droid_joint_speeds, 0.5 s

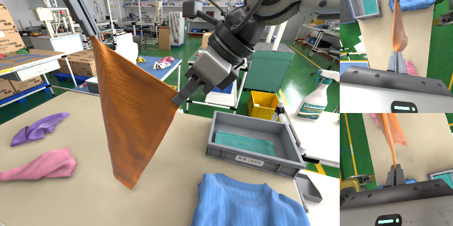R joints 125 15 -104 93 -46 52 -20, 399 110 381, 2 57 -82, 100 -3 0, 3. L joints 133 58 -88 89 -60 113 -66, 389 291 505, 16 -21 -96, -93 29 -22, 2. Torso joints 449. Base. Head 20 34. Camera 123 31 541, 77 28 -57, 34 -94 0

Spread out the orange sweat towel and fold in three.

[0.24, -0.22, 0.06, -0.24, 0.13, 0.57, 0.04, 1.00, 0.04, 0.12, -0.04, 0.06, 0.11, 0.10, 0.38, 1.00, -0.001, 0.000, 0.000, 0.000, 0.00, 0.00]
